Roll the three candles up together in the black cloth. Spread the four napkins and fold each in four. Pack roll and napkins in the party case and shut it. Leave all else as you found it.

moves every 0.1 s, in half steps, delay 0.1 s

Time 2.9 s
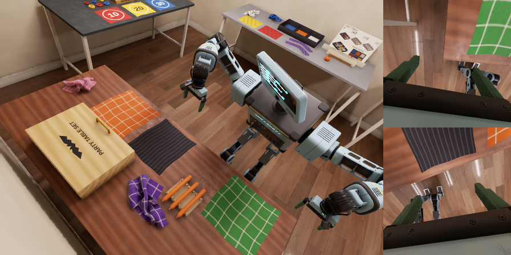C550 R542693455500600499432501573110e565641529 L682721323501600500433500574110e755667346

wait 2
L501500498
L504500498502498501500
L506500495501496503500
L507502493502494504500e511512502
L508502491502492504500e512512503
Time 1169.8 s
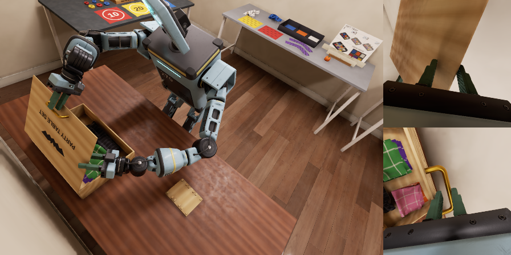C550 R401663393457575449451434443019e408648492 L430692355400491497505478403041e556696388

hold
L500500500
R499500502500500500497
R497500501504500498500
R497500501508500496500
R500498500510500492500
R500498500510500492500
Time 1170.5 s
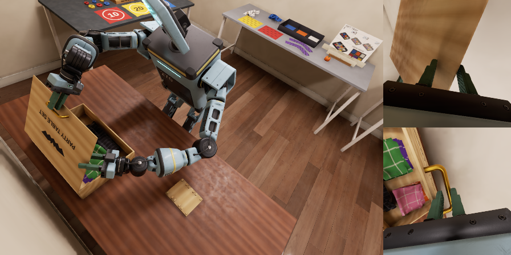C550 R400663393459578452450437441016e409647490 L431692355400491497505478403041e556697388

R500498500506500495500
R500500500
hold
hold
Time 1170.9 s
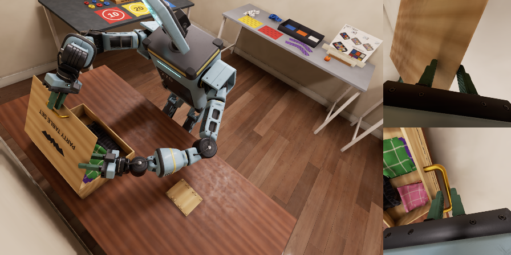C550 R401662393462581455448441438016e411646489 L431692355400491497505478403041e556697388

hold
R498504499
R498506496
R496508495
R496508495
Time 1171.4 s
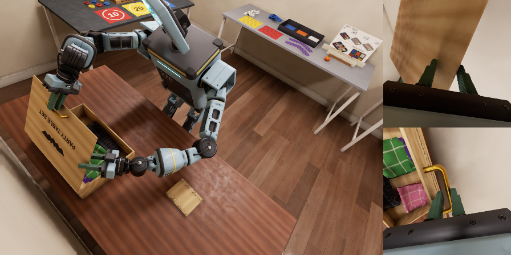C550 R400664392462581455448441438016e411647489 L431692355400491497505478403041e556697388

R496508495
R496508495
R496508495
R496508495
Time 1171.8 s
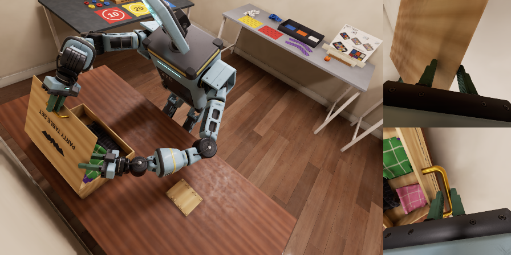C550 R399665391462581455448441438016e411648488 L431692355400491497505478403041e556697388

R496508495
R496508495
hold
hold
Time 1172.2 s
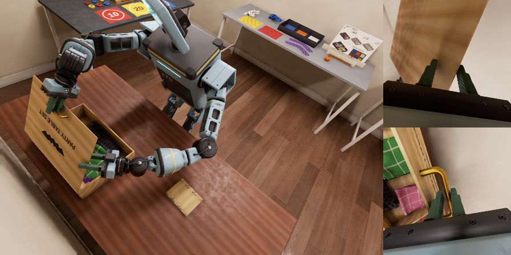C550 R399667390462581455448441438016e411648488 L431692355400491497505478403041e556697388

hold
L503502499
L506502499
L511502495
L514500490
L516500487
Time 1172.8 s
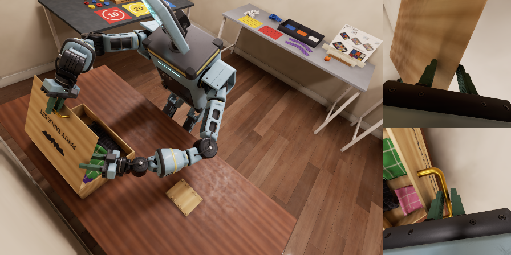C550 R399667390462581455448441438016e411648488 L432692355400491497505478403041e558697388

L515500486
L516502484
L516502484
L515500486
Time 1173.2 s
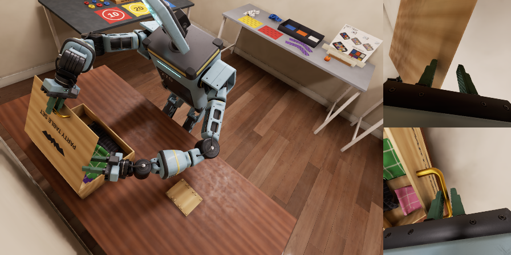C550 R399667390462581455448441438016e411648488 L435692352400491497505478403041e559696387

L516500487
L517500485
L516500487
L515498486
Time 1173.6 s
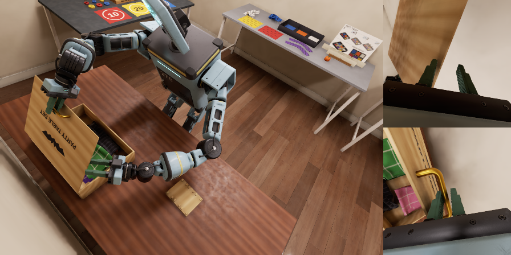C550 R399667390462581455448441438016e411648488 L439692349400491497505478403041e561696387

L515498486
L515500486
L515502488
L511502491
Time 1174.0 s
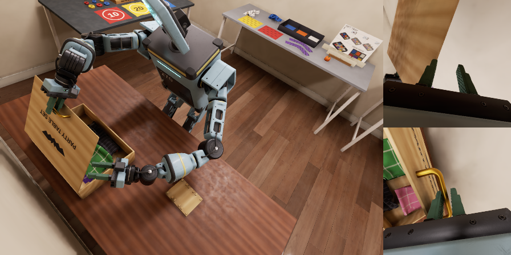C550 R399667390462581455448441438016e411648488 L442692346401491497505478403041e563696387

L507500493
hold
hold
L500500500
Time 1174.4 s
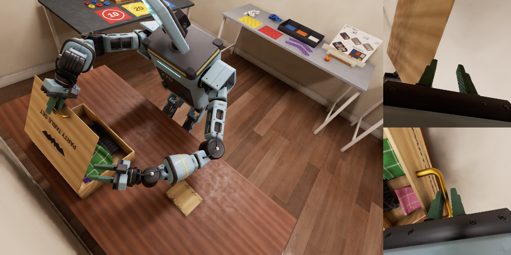C550 R399667390462581455448441438016e411648488 L444692344400491497505478403041e564696386

hold
R500502500
R503502502 L503500502503500499500
R505504506499500502500 L508500503504498501500
R509508511495500504500 L515500503507494500500
R513512516494500505500 L521498505510492500500
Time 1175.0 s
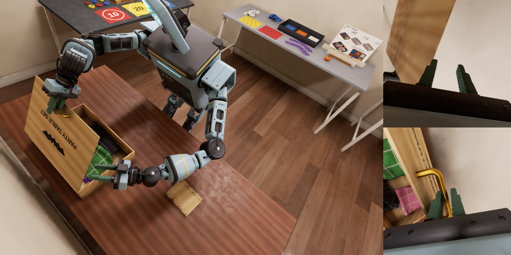C550 R399667391461580455448440439016e411649488 L445692345401491496506480402041e565696387

R516514518493498507500 L527498506514492500500
R520514521490498508500 L530498509516490501500
R520518523490500508500 L532498510516490501500
R520518523490500508500 L529498510514490500500
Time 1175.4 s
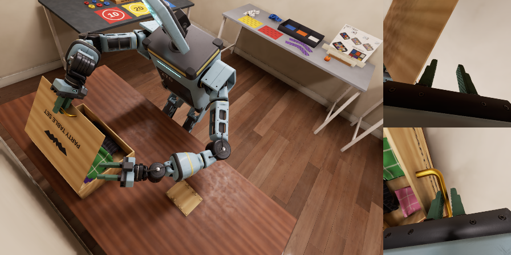C550 R403670396457574449452433443016e404654495 L451692346401491487514491401041e576696387

R519518522490500508500 L529498507514490500500
R520520521490500508500 L528498509514490500500
R519520522492500509500e487512520 L526498508514490500500
R517520521492498509500e488512518 L526498508514490500500
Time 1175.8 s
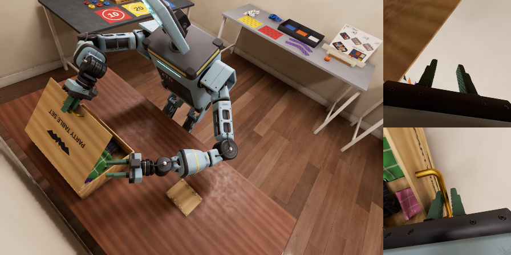C550 R407674400453568444456427448016e402657499 L456691348402493480520501402041e582696388

R518520520490500508500e489516517 L526498508516492501500
R518524520490500508500e489516519 L527498511516492501500
R518524520492500509500 L525498510514490500500
R516524518493500507500 L524498511514490500500
